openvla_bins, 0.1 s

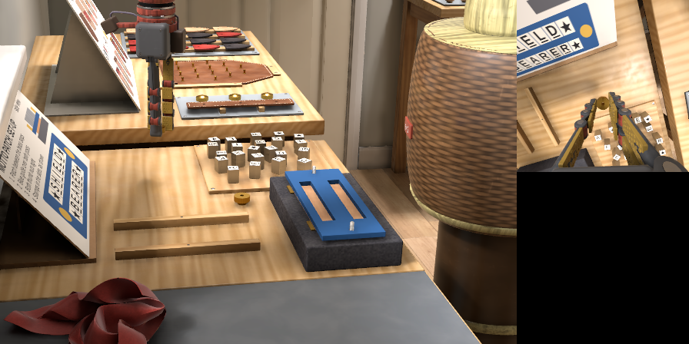R -173 -87 1493, -2 93 36, 11 -36 93, 24. Camera 555, 1 -93 -36

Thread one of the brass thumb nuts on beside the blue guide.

145 130 122 128 121 126 36
